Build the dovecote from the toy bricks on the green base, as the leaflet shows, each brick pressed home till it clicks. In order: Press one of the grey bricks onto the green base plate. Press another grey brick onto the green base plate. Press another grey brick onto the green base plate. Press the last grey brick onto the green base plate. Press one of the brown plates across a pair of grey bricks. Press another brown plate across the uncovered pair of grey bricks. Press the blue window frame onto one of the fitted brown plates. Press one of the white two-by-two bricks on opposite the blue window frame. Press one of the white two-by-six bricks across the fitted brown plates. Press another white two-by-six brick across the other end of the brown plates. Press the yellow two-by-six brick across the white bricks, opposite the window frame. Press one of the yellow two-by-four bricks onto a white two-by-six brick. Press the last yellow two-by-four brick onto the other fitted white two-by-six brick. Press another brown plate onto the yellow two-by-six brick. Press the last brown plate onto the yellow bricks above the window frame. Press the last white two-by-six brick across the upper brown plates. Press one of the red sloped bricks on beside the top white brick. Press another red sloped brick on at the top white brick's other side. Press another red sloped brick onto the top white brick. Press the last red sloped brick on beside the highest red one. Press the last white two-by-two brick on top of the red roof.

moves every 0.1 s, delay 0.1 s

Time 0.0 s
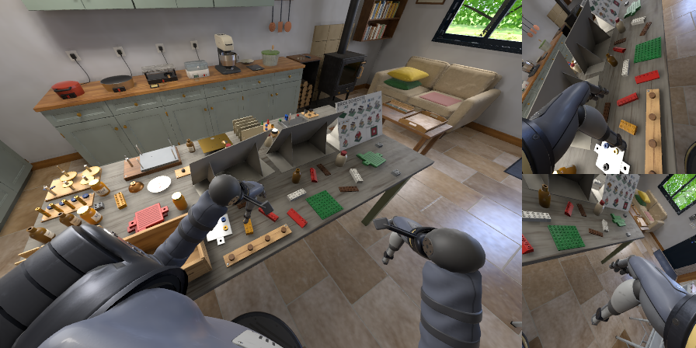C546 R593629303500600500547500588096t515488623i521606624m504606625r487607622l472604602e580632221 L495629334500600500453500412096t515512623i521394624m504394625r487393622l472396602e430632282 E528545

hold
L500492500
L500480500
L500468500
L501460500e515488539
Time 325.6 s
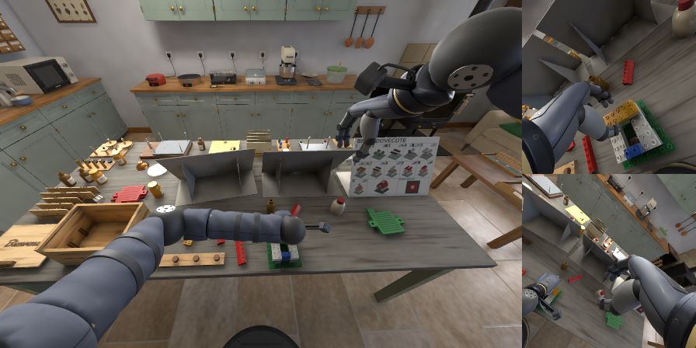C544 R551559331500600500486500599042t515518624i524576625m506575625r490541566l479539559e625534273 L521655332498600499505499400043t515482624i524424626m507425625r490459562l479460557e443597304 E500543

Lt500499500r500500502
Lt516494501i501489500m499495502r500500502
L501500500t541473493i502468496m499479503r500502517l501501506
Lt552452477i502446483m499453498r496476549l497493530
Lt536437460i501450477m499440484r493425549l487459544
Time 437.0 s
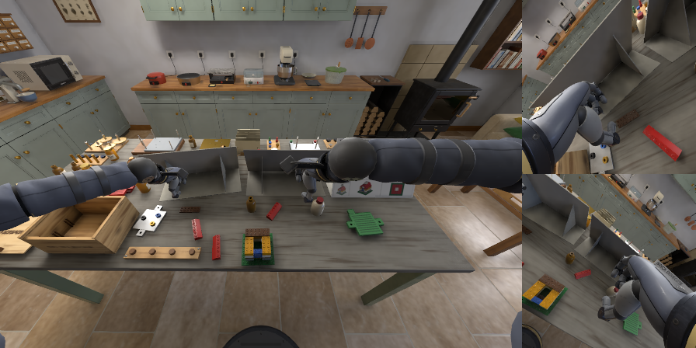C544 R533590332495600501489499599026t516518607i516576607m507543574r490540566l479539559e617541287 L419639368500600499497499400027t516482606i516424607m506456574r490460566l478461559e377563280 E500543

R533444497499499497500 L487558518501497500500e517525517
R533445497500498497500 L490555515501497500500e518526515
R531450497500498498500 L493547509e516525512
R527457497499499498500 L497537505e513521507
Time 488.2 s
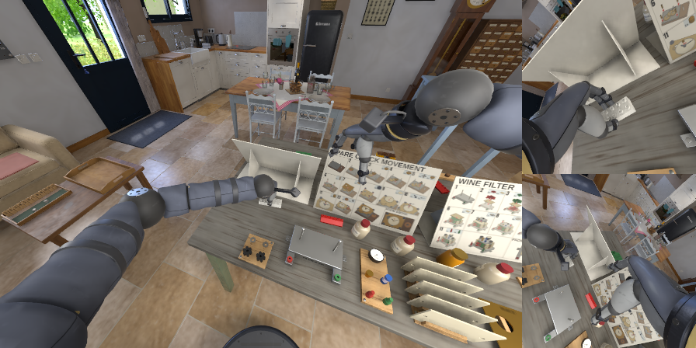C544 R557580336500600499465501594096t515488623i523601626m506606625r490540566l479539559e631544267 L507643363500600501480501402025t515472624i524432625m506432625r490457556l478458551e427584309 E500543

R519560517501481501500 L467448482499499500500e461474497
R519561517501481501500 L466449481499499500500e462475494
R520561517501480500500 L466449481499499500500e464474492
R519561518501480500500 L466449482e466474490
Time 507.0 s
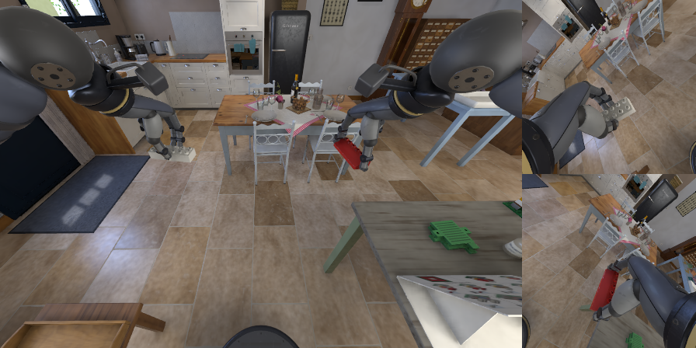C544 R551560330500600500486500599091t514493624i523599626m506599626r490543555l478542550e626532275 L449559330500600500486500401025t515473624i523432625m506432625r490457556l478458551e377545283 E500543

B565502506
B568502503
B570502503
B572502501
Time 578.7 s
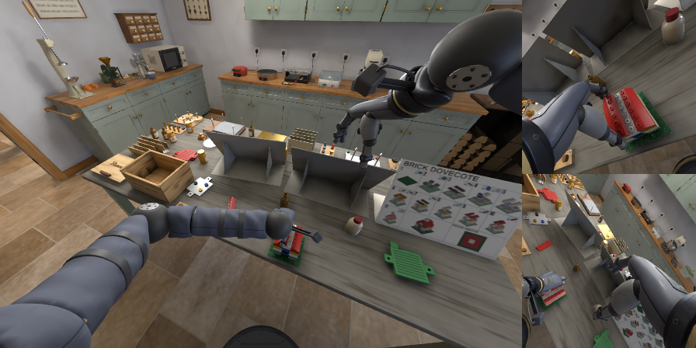C544 R551560330500600499486501599089t515495624i524599625m506599625r490540566l478539560e625529270 L523652331500600500466500406092t515508624i524401625m506401625r490460565l478461559e434595305 E500543

L500504500t501460501i499522502r500500497
L500507500i498524501m499521499r500500497l501499498
L499511500t502460500l501499498
L499514500r500500497l500500498
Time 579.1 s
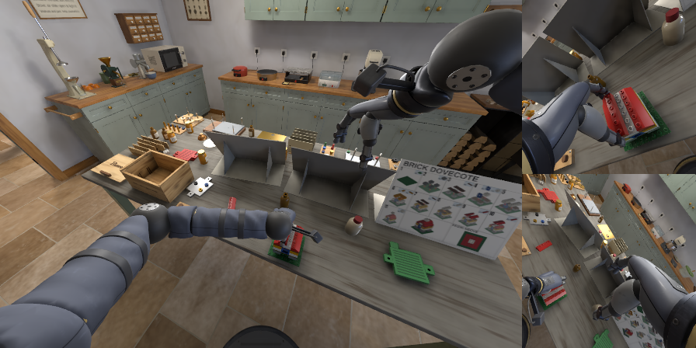C543 R552560330500600499486501599089t515495624i524599625m506599625r490540566l478539560e626529271 L524652332500600500466501406090t514507624i524402625m506401625r490460562l479460556e434596305 E500543

L499518499t502459500i499522501m500519499r500499497l500500498
L499520499
L498520499r500499497l500499498
hold
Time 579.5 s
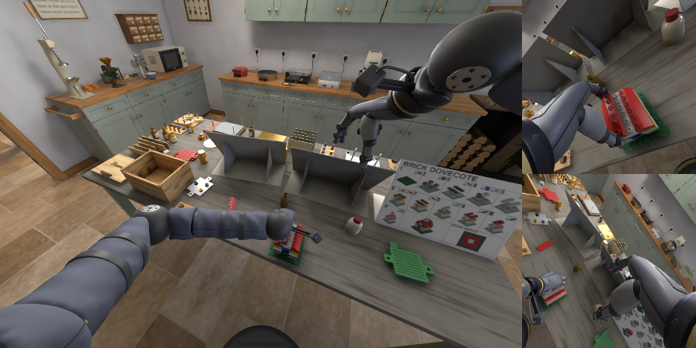C543 R552560331500600499486501599089t515495624i524599625m506599625r490540566l478539560e626530271 L524654332501600501465501406090t513507624i523402625m506402625r490459559l479460553e435597305 E500543

L498512500
L498507500i499522502m500519500r500499499l500499499
L498504500
L498501500
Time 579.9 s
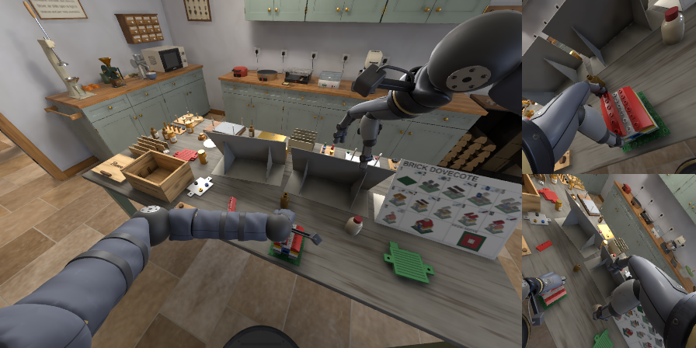C543 R552560330500600499486501599089t515495624i524599625m506599625r490540566l478539560e626529271 L524654332501600501465502406090t514506624i523401624m506401625r490459557l478459552e434597304 E500543

L499500500r500499499
hold
L499501500
hold
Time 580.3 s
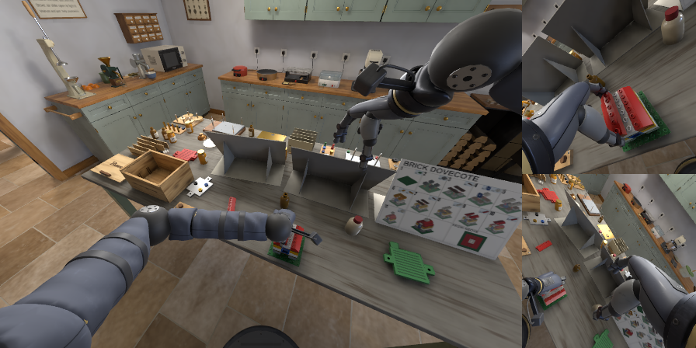C544 R551560330500600499486501599089t515495624i524599625m506599625r490540566l478539560e625529270 L523653331500600501465501406090t514506624i524400625m506400625r490457556l478458551e434597304 E500543

Lt501470502i499518502m500516500
L499500500t500490501i500506501m500505500
Lt500501500i500499500m500499500
Lt500502500i500498500m500498500
L500499500t500503500i500497500m500497500
L500498500t500502500i499499501m500496500
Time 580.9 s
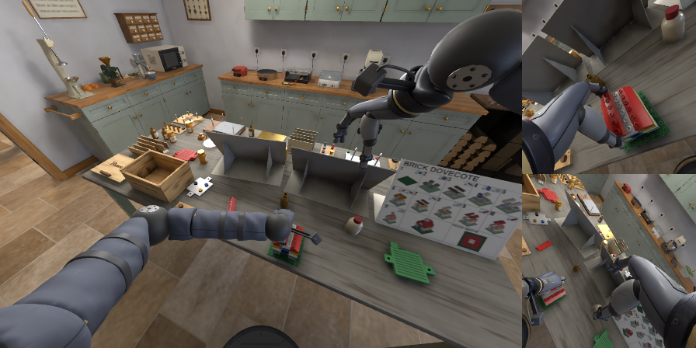C544 R551560330500600499486501599089t515495624i524599625m506599625r490540566l478539560e625529270 L523654331500600500466500406096t514510623i524398624m507398625r490457556l478458551e434597304 E500543

L500495501t501503499i499497500m500495500r500500503l501502502e500494503
L497485503500499500500i500497499m500497500r500501504l500501503e497489505
L491477507500498500500t501501500r500502507l500502505
L477480518499496500500i500499500r500501504l500501503
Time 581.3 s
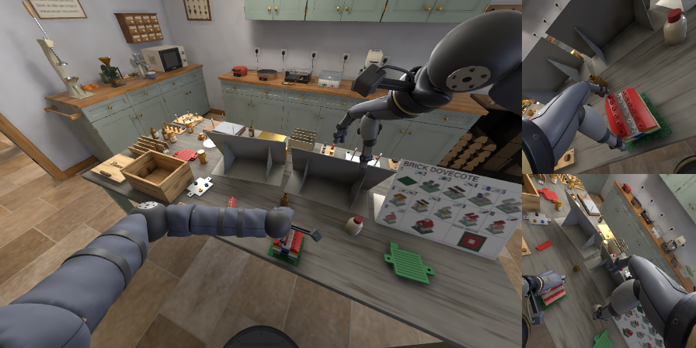C544 R551560330500600499486501599089t515495624i524599625m506599625r490540566l478539560e625529270 L521648333500600500467500406096t515513623i524394624m507393625r490459560l478460554e432593305 E500543

L462488530499494500500r500500504l500500502
L454497536500493500500r500500502l501500502e466489497
L452503538500493500500r500500502e468490495
L453507538500493500500r500500502l500500502e472493493
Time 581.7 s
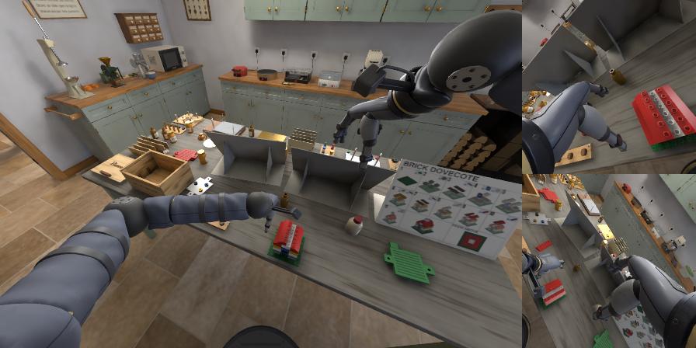C544 R552560330500600499486501599089t515495624i524599625m506599625r490540566l478539560e626529270 L504645347500600499476499403096t515512623i524394624m507393625r490459564l479460557e419589304 E500543

L453509538500493500500r500500502l500500502
L453512537500493500500r500501501
L454514537500492500500
L454517537500492500500
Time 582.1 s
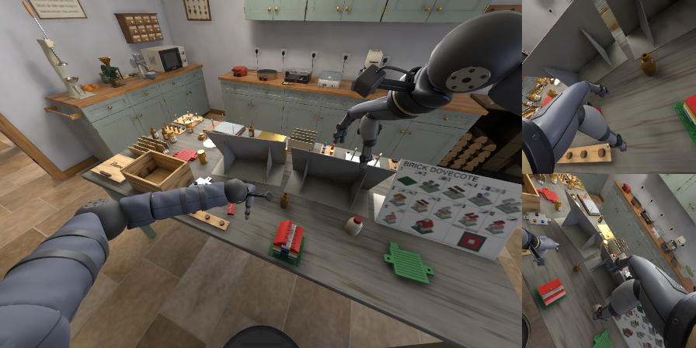C544 R551560330500600499486501599089t515495624i524599625m506599625r490540566l478539560e625529270 L484650363500600499487499401096t515512623i524394624m507393625r490460566l478460559e410588301 E500543

L455519536500493500500l500501500e492500496
L459523532500493500500e497501498
L466525528500494500500
L478527518500496501500
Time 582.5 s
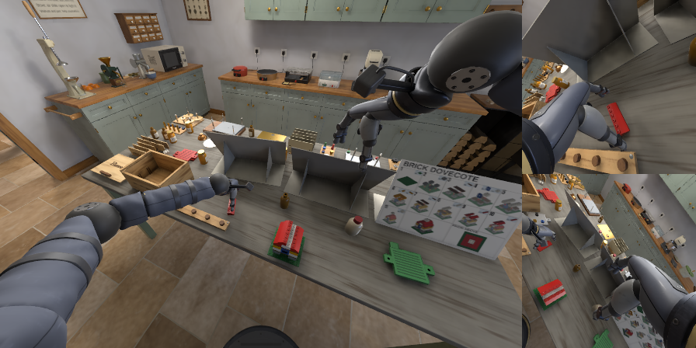C544 R552560330500600499486501599089t515495624i524599625m506599625r490540566l478539560e626529270 L466660377500600498497498400096t515512623i524394624m507393625r490460566l478461559e409589299 E500543

L489524509501497501500
L497516502
hold
hold
